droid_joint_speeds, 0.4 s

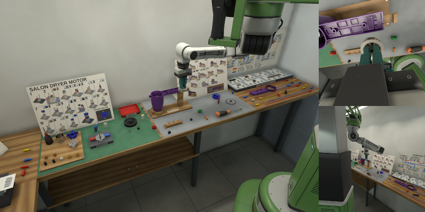R joints 80 67 -102 135 66 -98 94, 691 -114 195, -1 0 -100, -62 -78 1, 9. Torso joints 524. Base. Camera 263 938 793, 41 -73 -55, -88 -48 -3

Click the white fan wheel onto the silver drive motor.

[-0.64, 0.02, 0.27, -0.47, 0.11, 0.00, 0.13, 1.00, 0.001, 0.000, 0.000, 0.000]
